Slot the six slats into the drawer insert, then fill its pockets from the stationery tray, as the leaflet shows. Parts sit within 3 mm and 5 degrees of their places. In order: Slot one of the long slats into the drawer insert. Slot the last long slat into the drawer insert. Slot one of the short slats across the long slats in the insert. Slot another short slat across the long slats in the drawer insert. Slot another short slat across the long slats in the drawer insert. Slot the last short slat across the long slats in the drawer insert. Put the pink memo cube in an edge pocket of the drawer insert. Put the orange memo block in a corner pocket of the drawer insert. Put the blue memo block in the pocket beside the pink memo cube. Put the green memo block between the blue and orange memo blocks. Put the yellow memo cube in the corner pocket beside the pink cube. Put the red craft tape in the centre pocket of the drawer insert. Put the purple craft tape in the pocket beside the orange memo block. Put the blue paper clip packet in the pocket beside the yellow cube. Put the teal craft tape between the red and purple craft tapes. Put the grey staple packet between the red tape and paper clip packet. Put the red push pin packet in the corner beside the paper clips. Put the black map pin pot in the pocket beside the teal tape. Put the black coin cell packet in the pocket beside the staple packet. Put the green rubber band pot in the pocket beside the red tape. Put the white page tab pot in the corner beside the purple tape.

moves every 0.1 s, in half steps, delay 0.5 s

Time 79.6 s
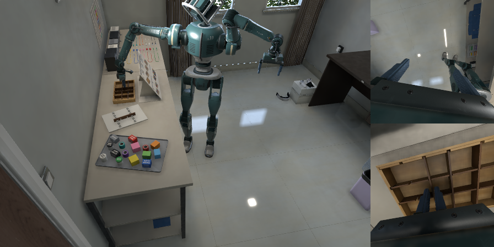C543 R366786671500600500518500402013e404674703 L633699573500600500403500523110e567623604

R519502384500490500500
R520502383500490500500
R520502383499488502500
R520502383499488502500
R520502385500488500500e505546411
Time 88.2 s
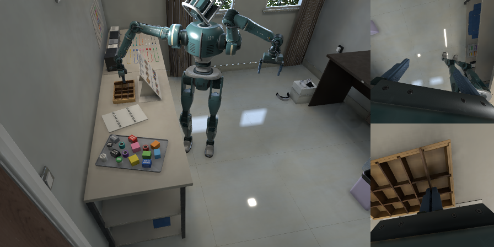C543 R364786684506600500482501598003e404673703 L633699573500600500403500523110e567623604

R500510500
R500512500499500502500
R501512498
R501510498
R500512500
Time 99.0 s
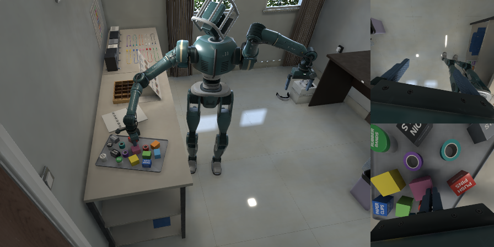C543 R416788501500600500457500590008e427710572 L662699529500600500400500506110e592623548

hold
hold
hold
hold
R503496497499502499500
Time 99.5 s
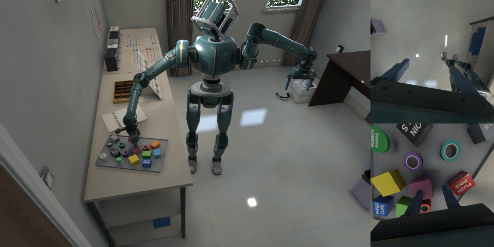C543 R416788501500600500457500590053e427710572 L662699529500600500400500506110e592623548

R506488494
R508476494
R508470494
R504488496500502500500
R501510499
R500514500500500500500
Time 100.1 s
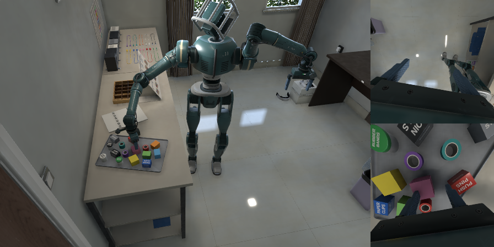C543 R417787500501600499458501591064e427710572 L662699529500600500400500506110e592623548

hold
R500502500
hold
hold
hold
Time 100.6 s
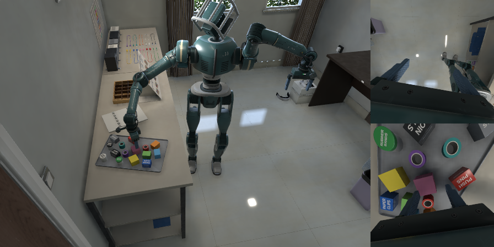C543 R418784499501600499459501591064e427709572 L662699529500600500400500506110e592623548

R501498487500498500500
R501500476500496500500
R500514477
R500528486500498500500
R501528493
R500520497
R500510500
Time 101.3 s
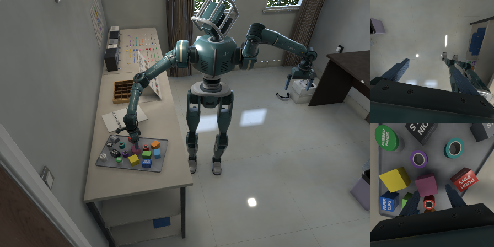C543 R418785497501600499457502590064e428710570 L662699529500600500400500506110e592623548

hold
hold
hold
R500500500500500500460
R500500500500500500460
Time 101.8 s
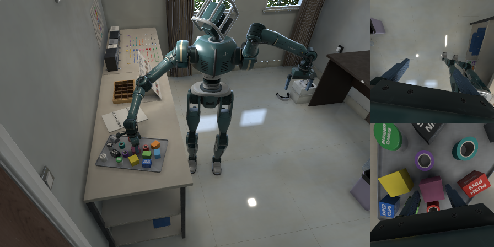C543 R418790495501600499456501590064e432712565 L662699529500600500400500506110e592623548

R500500500500500500460
R500500500500500500460
R500500500500500500490
R500500500500500500490
R500500500500500500490
hold
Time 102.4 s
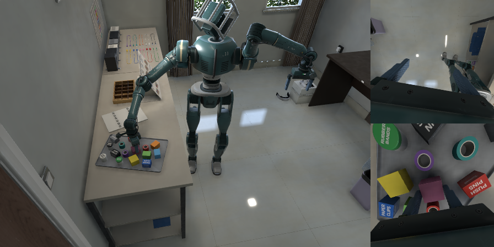C543 R418791495501600499456501590051e432713565 L662699529500600500400500506110e592623548

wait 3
R500480500
R500456500
R499432499
R497420506
R478428534
R455446568
R442474594501502499500
R435492604
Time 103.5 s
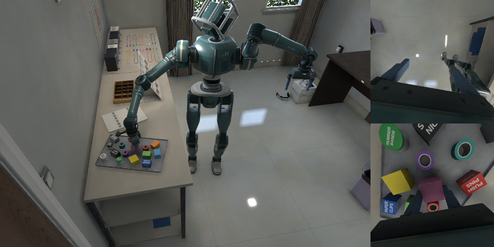C543 R418786495501600499456501590050e430711567 L662699529500600500400500506110e592623548

R433502608501500499500
R435502607
R433502608
R430500608
R432500607
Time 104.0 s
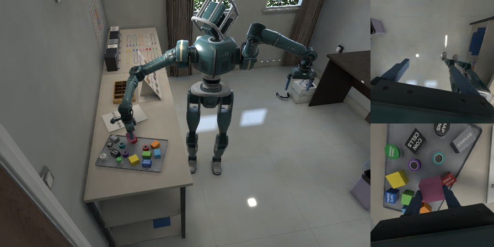C543 R410770508501600499457501590050e420701581 L662699529500600500400500506110e592623548

R432500607501502499500
R432502610
R432502610
R432500607501500501500
R433500605
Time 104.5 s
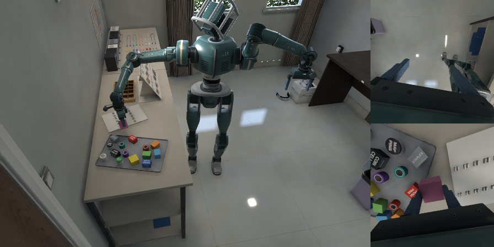C543 R391771537501600499456501590050e413687603 L662699529500600500400500506110e592623548

R437502601501500501500e502492516
R446504587e502502513
R465514556501500501500
R485522524
R496518507501500501500
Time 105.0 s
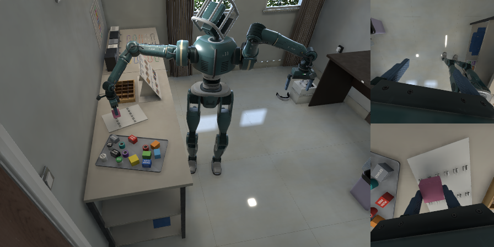C543 R373771566501600499457501590050e414674613 L662699529500600500400500506110e592623548

hold
hold
hold
hold
hold
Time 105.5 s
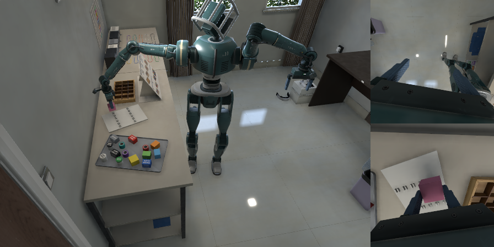C543 R361774585501600500457501590050e414675614 L662699529500600500400500506110e592623548

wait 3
B499499496
B494498482
B488495464
B483493450
B480492442
B480493441
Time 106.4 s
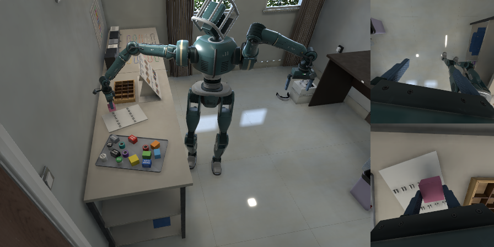C543 R361775585500600500457500590050e414675614 L662699529500600500400500506110e592623548

R501498498 B482494447
B487495461
B493497478
hold
hold
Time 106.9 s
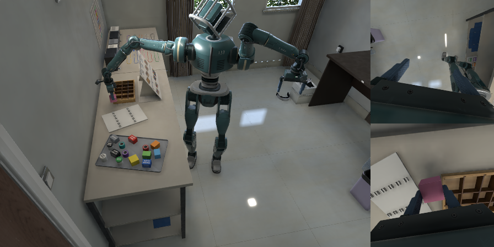C543 R356775619500600500470500596050e413675640 L647699521500600500402500520110e580623550

hold
hold
hold
hold
hold
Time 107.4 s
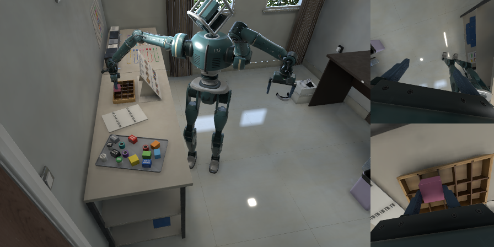C543 R357775650500600499483501599050e415675663 L632699516500600500405500532110e570623552

hold
hold
hold
hold
hold
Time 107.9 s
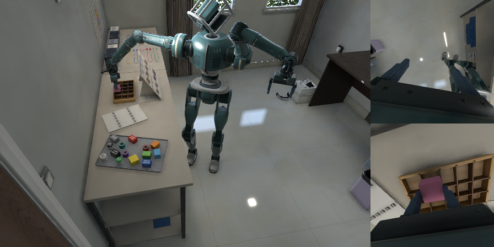C543 R357775649500600500482500598050e415675663 L633699515500600500405500532110e570623552

R498518499
R498538499497498501500
R498552499
R497554501
R500546500
R500530500
R500514500
hold
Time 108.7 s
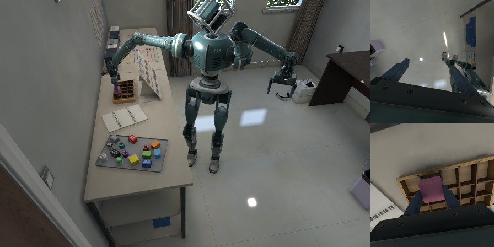C543 R357780649500600499482501598050e415678661 L633699515500600500405500532110e570623552

hold
hold
hold
hold
hold
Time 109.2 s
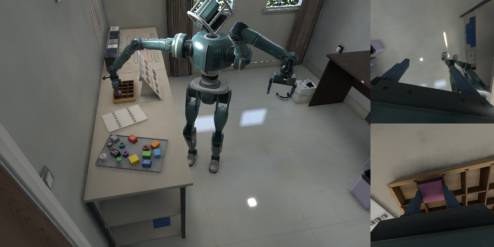C543 R356789649500600499482501598050e413686657 L633699515500600500405500532110e570623552

R500502500
R500504500
R500504500
R499502502500500500510
R500502500500500500507
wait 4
R500480500
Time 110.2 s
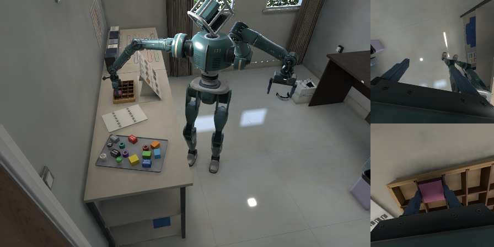C543 R356790649500600499482501598057e413687657 L633699515500600500405500532110e570623552

R502456497
R511430481500498500500
R526422457500494500500
R546448430500490500500
R563484404498488499500
R569502392498486499500
R568504391500484500497
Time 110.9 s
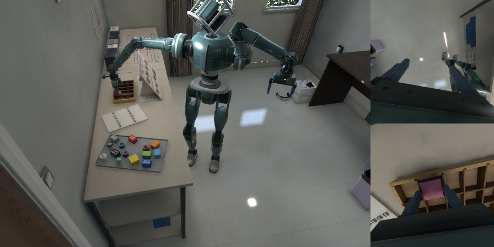C543 R356785648500600499482501598057e414683659 L633699515500600500405500532110e570623552

R570502390498484499500
R569502392498486499500
R569502392498486499500
R568502394501486498500
R569502392500484500500
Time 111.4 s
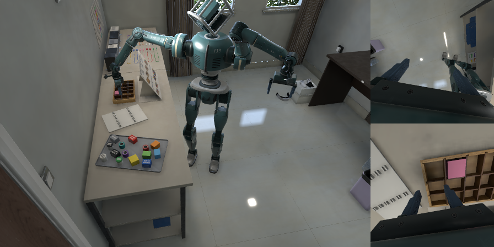C543 R369775628499600499472501596057e416672663 L633699515500600500405500532110e570623552

R568502391498484499500
R569502392498484499500
R569502392500486500497e496562434
R568502391500486500500e501562420
R568500391500484500500
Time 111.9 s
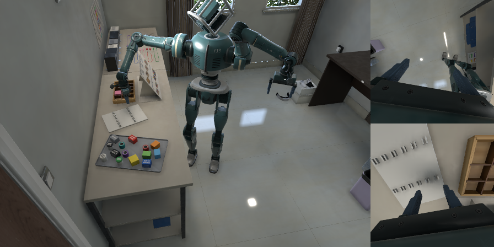C543 R389775599500600499459501591054e413680658 L633699515500600500405500532110e570623552

R571502393500484500500
R569502392499486502500
R568502394500486500500
R568502394500484500500
R569502392497484501500
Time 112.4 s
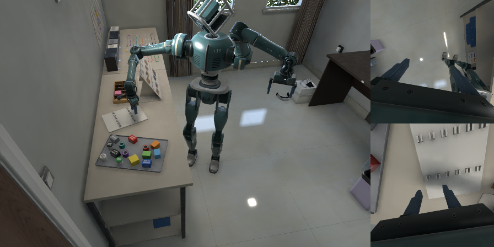C543 R407775569500600499446501584051e412698641 L633699515500600500405500532110e570623552

R567500393497486501500
R568500394500484500500
R567502396500484500500
R561512403500486500500
R553520417500488500500
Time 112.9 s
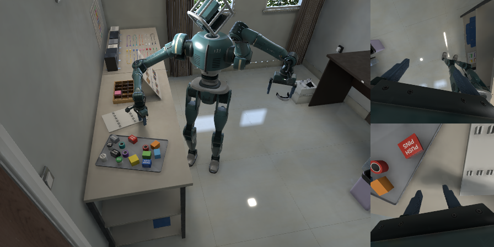C543 R427776539500600499434501575051e419711614 L633699515500600500405500532110e570623552

R533528450
R511532481
R497522496
hold
R500502500
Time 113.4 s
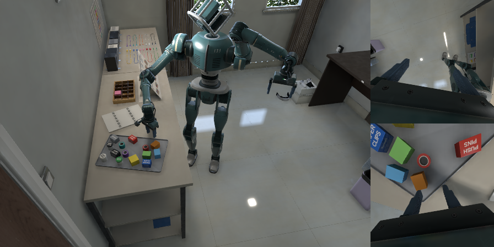C543 R445777511501600500424501566051e437714585 L633699515500600500405500532110e570623552

hold
hold
hold
hold
R499518502500498500500
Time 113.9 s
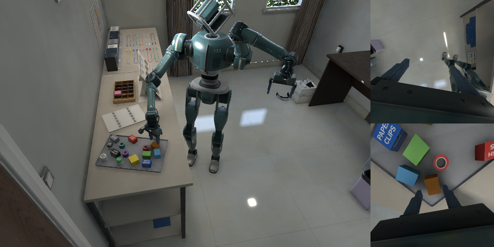C543 R449782504501600500423501563051e446714578 L633699515500600500405500532110e570623552

R498534503
R498536503
R499528502
R500516500
hold
hold
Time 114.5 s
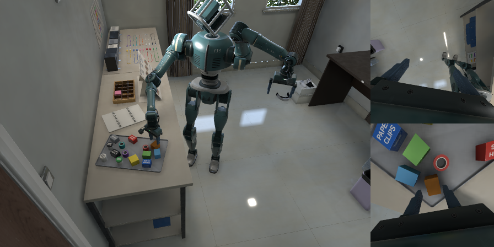C543 R449784504501600500422501563051e446715578 L633699515500600500405500532110e570623552

R500500500502500501460
R500500500502500501460
R500498500500500500460
R500498500500500500461
R500500500
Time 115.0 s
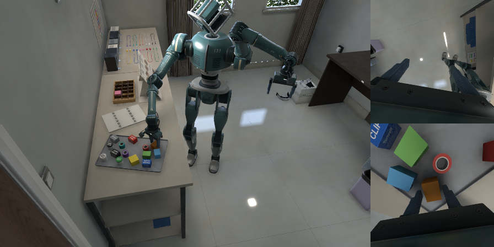C543 R449790505501600500422501563051e448717578 L633699515500600500405500532110e570623552

hold
hold
R500478500
R500456500
R498434499
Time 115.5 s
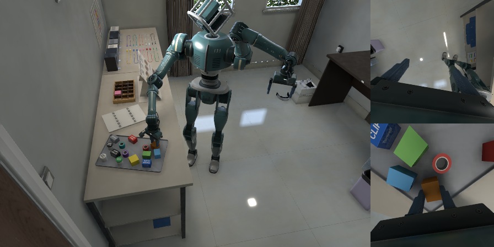C543 R449790505501600501422500563037e449717577 L633699515500600500405500532110e570623552

R497424505
R480424528500504500500
R461438558500508500500
R441466584501510498500
R433492600501512498500
R428502604501514498500
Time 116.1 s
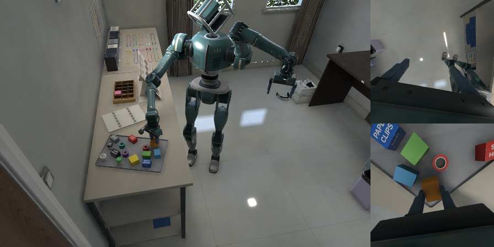C543 R449782505500600500422500563037e445714578 L633699515500600500405500532110e570623552

R430502605501514498500
R430502605501514498500
R428504604503512499500
R428502604503512499500
R429502602500514500500
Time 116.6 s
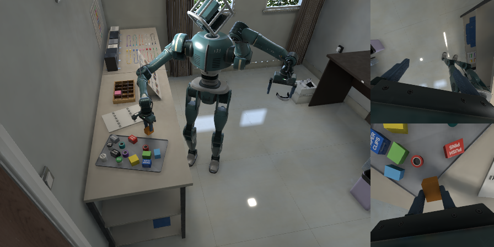C543 R437768521500600499427500568037e427711596 L633699515500600500405500532110e570623552

R429502602500514500500
R429500602501512498500
R429500602501512498500
R429502602500514500500
R428502604502514501500
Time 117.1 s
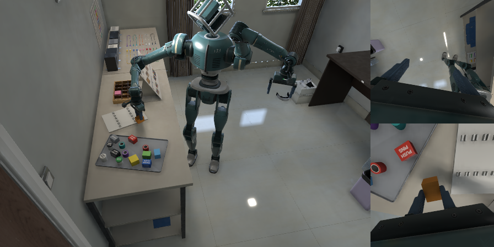C543 R417769550501600500436500577037e414705625 L633699515500600500405500532110e570623552

R430500605502512501500
R431500603500512500500
R429500602500514500500
R428500604502514501500
R429500602502514501500
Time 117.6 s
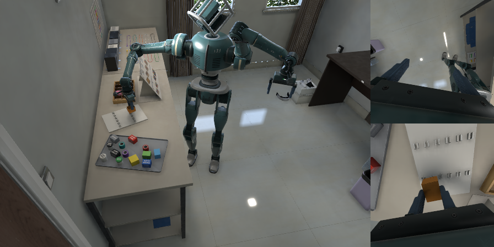C543 R398769578501600499446501584037e412691648 L633699515500600500405500532110e570623552

R428500604500514500500
R428502604500512500500
R429502602502512501500
R430500601502512501500
R436502595502512501500
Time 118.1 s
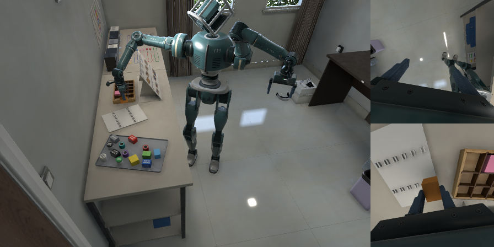C543 R379770607501600500457500590037e414676660 L633699515500600500405500532110e570623552

R444506583501510503500
R465516554501506503500
R485524523
R494518506
hold
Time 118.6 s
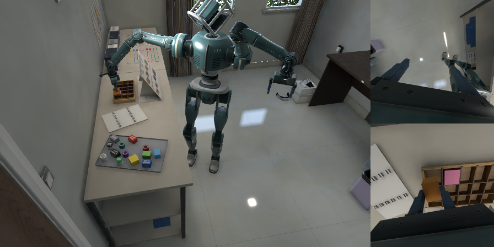C543 R359770635501600500468501595037e415674662 L633699515500600500405500532110e570623552

hold
hold
B496498498
B486492491
B472484483
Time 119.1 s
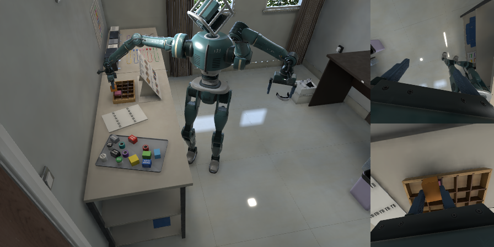C543 R351774647500600500473500596037e414680659 L633699515500600500405500532110e570623552

B461478477
B458477476
B464480479
B477487486
hold
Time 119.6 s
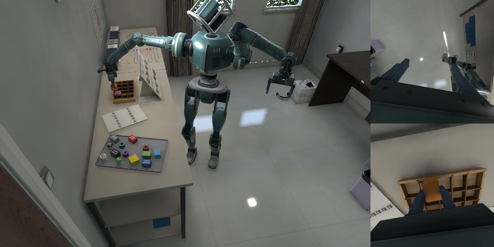C543 R350774654500600500475499597037e414680663 L630700517500600501406499534110e569623555

hold
hold
hold
hold
hold
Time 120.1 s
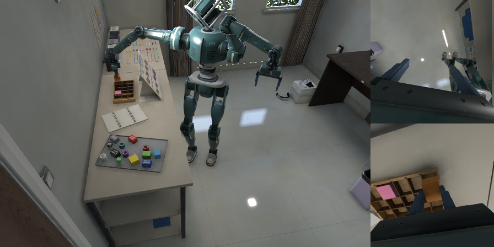C543 R349774690500600499482501598037e413680695 L619699533500600500409500540110e560623575

hold
hold
hold
hold
hold
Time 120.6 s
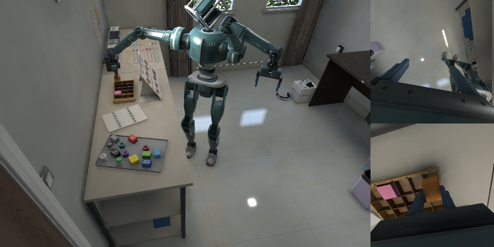C543 R349774688500600500482500598037e413680694 L619699532500600500408500540110e560623574

hold
hold
hold
R500504500
R500520500
R501538498498500499500
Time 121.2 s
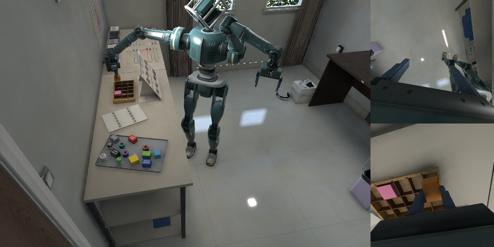C543 R349774688500600500482500598037e413680694 L619699532500600500408500540110e560623574

R501554498
R502558501
R500546500
R500532500
R500516500
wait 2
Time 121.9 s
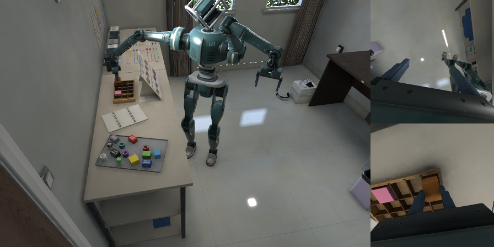C543 R349782688500600499482501598037e412686692 L619699532500600500408500540110e560623574

hold
hold
hold
hold
R500500500
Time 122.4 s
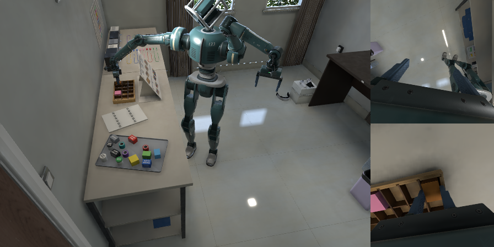C543 R349789688500600499482501598037e412693689 L619699532500600500408500540110e560623574

R500502500
hold
R500500500500500500510
R500500500500500500507
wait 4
R500480500
R502458496
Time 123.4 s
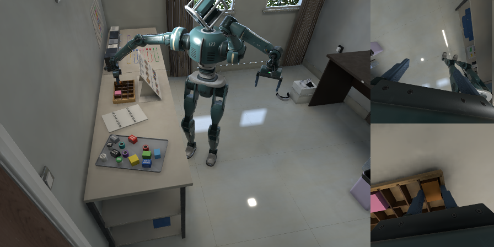C543 R349789688500600499482501598044e412693689 L619699532500600500408500540110e560623574

R510440474499502502500
R525440443498506499504
R538460416500508500500
R547488396500508500503
R549502386498508499500
R551504387498508499500
R552502383500508500500
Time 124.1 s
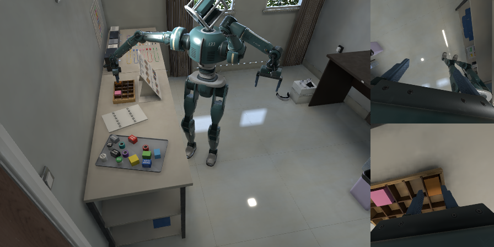C543 R350782685499600499483501598044e413685692 L619699532500600500408500540110e560623574

R550500384500508500505
R551502387499508497500
R552504385499508497500
R549502386500510500500
R551502387500510500505
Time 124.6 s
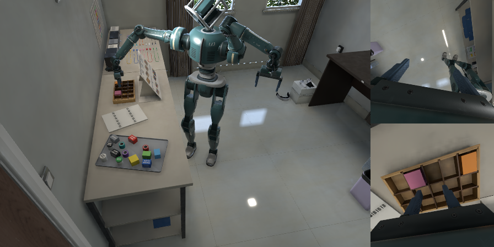C543 R363777658499600499490501599050e413679694 L619699532500600500408500540110e560623574

R551502387500508500500
R551502387500508500500e496548430
R549502386499508502500e499542423
R549500386499508502504
R550502389500508500500
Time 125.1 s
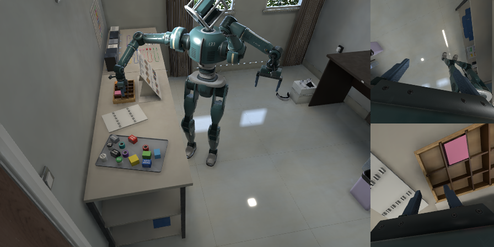C543 R376777627500600499498501600055e411690686 L619699532500600500408500540110e560623574

R551502387498508499500
R551502387500508500500
R550500389500508500500
R547502394500506500500
R539506412502506501500
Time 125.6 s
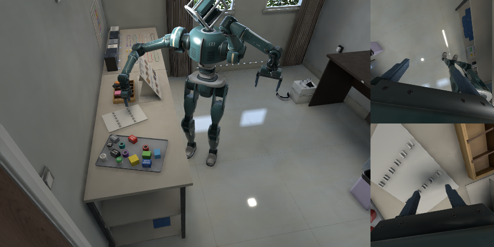C543 R390777595499600499506501600064e410703666 L619699532500600500408500540110e560623574

R525516443
R511524474
R501518494
hold
hold
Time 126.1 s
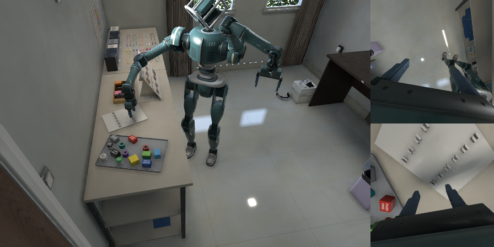C543 R404778565500600500513500599064e418711638 L619699532500600500408500540110e560623574

hold
hold
hold
R499500502
hold
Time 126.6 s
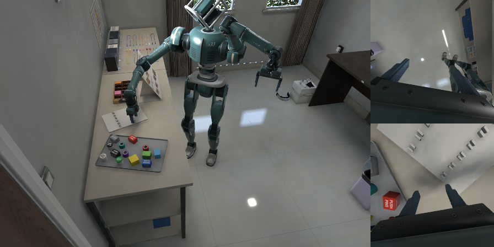C543 R407781557500600500515500599064e423713629 L619699532500600500408500540110e560623574

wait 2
B503501504
B509504516
B518509533
B527514548
B534517559
B536519564
